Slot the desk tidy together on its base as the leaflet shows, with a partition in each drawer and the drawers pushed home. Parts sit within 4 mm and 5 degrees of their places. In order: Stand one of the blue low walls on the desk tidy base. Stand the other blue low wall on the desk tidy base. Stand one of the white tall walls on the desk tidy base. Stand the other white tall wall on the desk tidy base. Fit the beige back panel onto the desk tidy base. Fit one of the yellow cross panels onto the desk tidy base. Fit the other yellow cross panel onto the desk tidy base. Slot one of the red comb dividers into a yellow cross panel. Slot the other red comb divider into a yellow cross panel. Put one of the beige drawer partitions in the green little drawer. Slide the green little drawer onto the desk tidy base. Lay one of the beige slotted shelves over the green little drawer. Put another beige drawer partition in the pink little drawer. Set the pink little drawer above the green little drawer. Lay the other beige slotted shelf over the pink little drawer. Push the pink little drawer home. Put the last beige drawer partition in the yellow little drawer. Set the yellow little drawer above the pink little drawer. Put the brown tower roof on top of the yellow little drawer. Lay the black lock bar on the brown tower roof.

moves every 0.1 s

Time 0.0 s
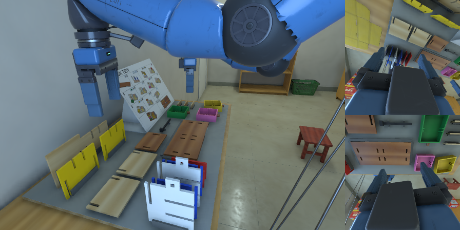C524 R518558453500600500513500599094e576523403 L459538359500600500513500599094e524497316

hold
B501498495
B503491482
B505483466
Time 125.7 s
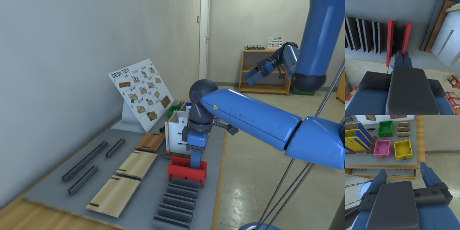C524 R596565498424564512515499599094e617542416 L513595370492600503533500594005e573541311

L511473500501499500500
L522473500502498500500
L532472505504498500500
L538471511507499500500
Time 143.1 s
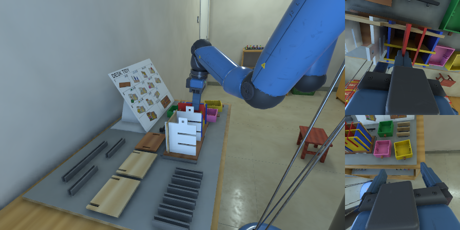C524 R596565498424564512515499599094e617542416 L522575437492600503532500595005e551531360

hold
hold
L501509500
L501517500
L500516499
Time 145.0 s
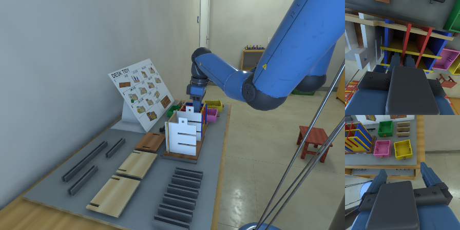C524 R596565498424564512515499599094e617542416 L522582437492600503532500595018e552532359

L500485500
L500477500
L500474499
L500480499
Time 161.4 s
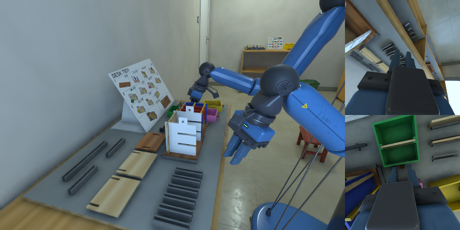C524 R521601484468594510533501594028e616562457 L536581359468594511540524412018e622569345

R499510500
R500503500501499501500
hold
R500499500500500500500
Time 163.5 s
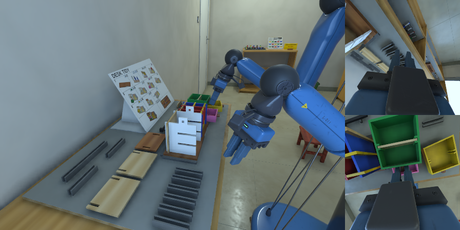C524 R550585473466593512537501593013e638569451 L536581359468594511540524412018e622569345

R547499476501502500500
R544503470
R538506464
R528509458500499499500
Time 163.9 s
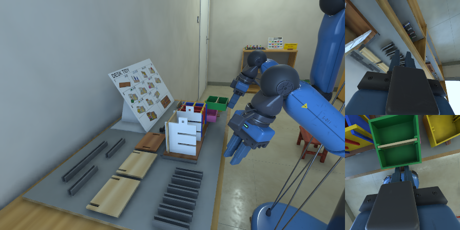C524 R568585460466593514539500592013e658569447 L536581359468594511540524412018e622569345

R517511453500498499500
R506512449500498499500
R497512448500497499500
R490512448499496500500
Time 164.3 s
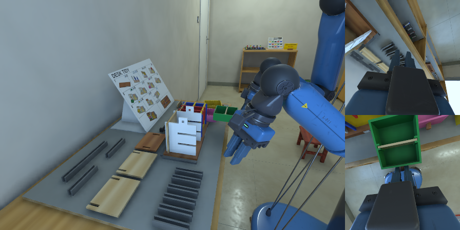C524 R572590441467593515537498593013e660569451 L536581359468594511540524412018e622569345

R486511448499497500500
R482510449499497499500
R479509450499496499500
R477509452499496500500
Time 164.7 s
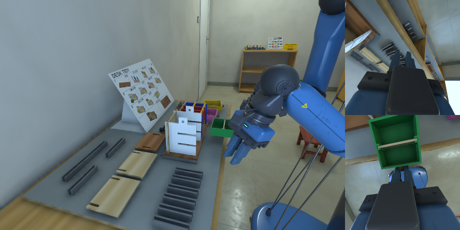C524 R563595416467594513532498595013e646569446 L536581359468594511540524412018e622569345

R475509453499497500500
R476508459499497500500
R480506467498497500500
R487504480
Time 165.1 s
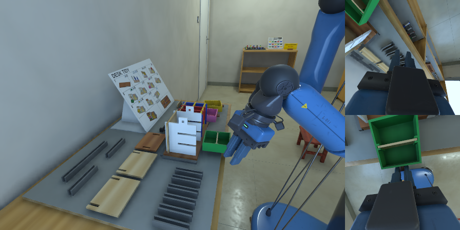C524 R553598400467594511528499596013e634567437 L536581359468594511540524412018e622569345

R494501491
R498500497
R499500499
R499500499
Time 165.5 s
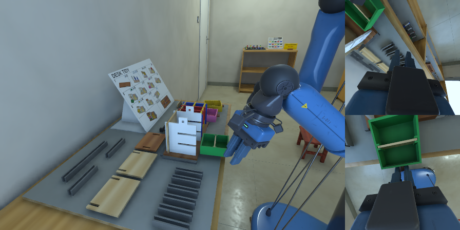C524 R550599397467594509527500596013e632567435 L536581359468594511540524412018e622569345

hold
hold
R500500500
hold
hold
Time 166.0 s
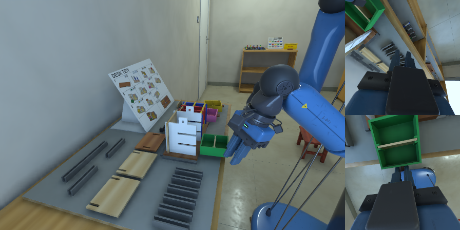C524 R550599396467594509527500596013e632567435 L536581359468594511540524412018e622569345

R495500502
R491501504
R493500504
R497500503
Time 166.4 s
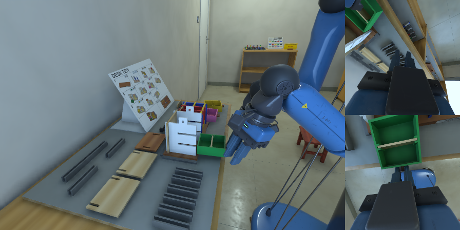C524 R548599398467594509527500596013e631567435 L536581359468594511540524412018e622569345

R498500502501499501500
R498500502501500501500
R497499500500502500500
R497499498
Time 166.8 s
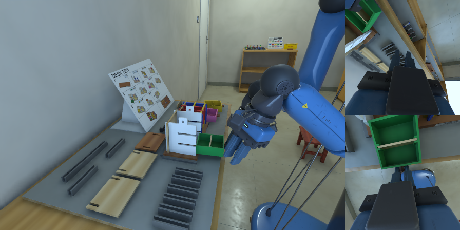C524 R546599398467594510528500596013e630566435 L536581359468594511540524412018e622569345

R498500498500502500500
hold
R500499499
hold
hold
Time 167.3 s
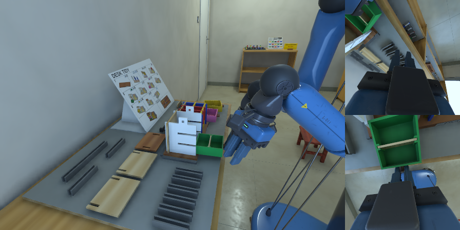C524 R546599398467594510530500595013e629566434 L536581359468594511540524412018e622569345

hold
R490500503
R478500506
R473500507500501500500
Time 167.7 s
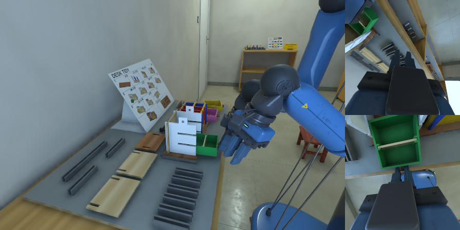C524 R540599400467594510530500595013e626565433 L536581359468594511540524412018e622569345

R471500508
R470500508500501501500
R472500507500501501500
R478501506500501500500
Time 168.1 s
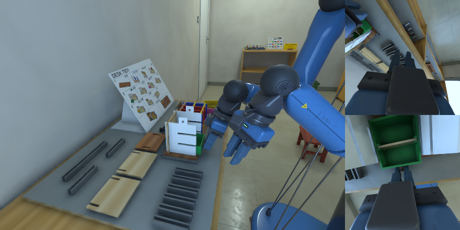C524 R527600403467594511532500595013e617562432 L536581359468594511540524412018e622569345

R485501505
R493501502
hold
hold
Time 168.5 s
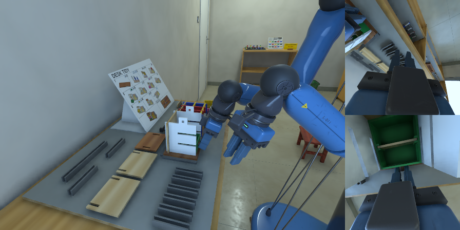C524 R524600404467594511532500595013e614561431 L536581359468594511540524412018e622569345

R500500500500500500515 L500500500500500500529
hold
hold
hold
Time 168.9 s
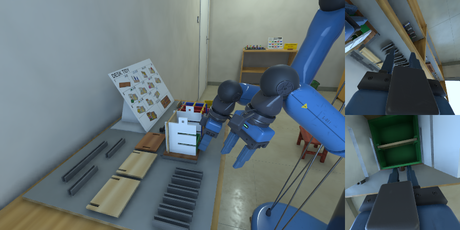C524 R524600404467594511532500595028e614561431 L536581359468594511540524412047e622569345

hold
hold
R504494499 L491502505503497503500
R509483498 L475506513509492507500
